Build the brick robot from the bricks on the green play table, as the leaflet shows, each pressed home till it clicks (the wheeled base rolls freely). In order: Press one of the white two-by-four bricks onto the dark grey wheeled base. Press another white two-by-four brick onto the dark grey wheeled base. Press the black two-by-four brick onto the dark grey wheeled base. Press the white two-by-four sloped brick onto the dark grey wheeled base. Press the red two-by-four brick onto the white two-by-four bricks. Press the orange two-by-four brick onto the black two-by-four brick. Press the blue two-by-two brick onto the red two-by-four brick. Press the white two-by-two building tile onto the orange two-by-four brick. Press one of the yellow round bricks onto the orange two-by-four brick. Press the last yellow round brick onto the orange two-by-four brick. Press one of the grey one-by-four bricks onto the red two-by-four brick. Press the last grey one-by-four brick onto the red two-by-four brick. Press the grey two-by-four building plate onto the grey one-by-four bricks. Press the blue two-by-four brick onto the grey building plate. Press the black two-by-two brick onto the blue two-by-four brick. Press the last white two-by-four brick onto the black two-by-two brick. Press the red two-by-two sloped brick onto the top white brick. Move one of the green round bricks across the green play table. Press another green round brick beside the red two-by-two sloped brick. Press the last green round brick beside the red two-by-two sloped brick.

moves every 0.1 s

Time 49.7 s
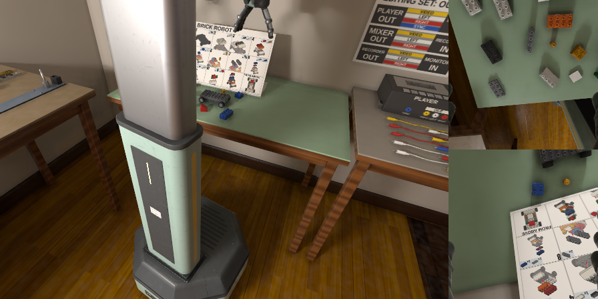C539 R538563520500600499415500552126t500425645i523574647m500574647r477574647e587464471 L441565550500600499585500448126t500576645i523426647m500426647r477426647e389447522

R500499498 L500499498
Li500498499r500498499
Li500490495r500490495
Li500486493r500486493
Li500480489r500480489
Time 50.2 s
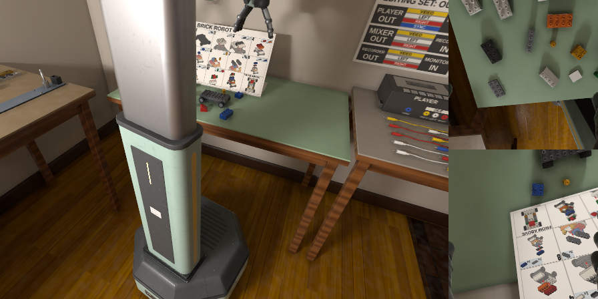C539 R538563520500600499415500552126t500425645i523574647m500574647r477574647e587464471 L441565549500600499585500448126t500576645i523416642m500426647r477416642e389447522

Li500484491r500484491
Li500487491r500487491
Li500491492r500491492
hold
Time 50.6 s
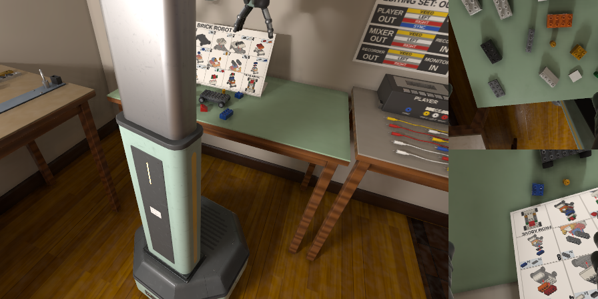C539 R538563520500600499415500552126t500425645i523574647m500574647r477574647e587464471 L441565549500600499585500448126t500576645i523401632m500426647r477401632e389447522

hold
L500499499
L497501500501498500500i500499500r500499500
L492506501502494499500
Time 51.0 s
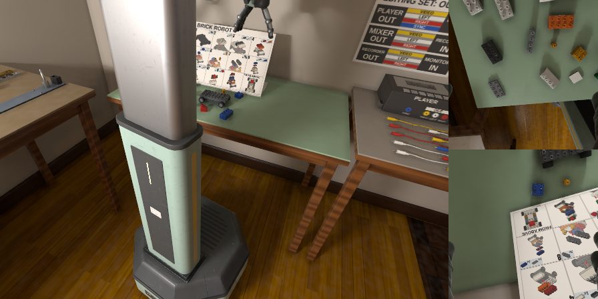C539 R538563520500600499415500552126t500425645i523574647m500574647r477574647e587464471 L440566550500600500587500450126t500576645i523397628m500426647r477397628e389448522

L487511502502491499500
L482516503502488499500e483522493
L479522502503486499500e479530490
L478528498503484498500e478535487
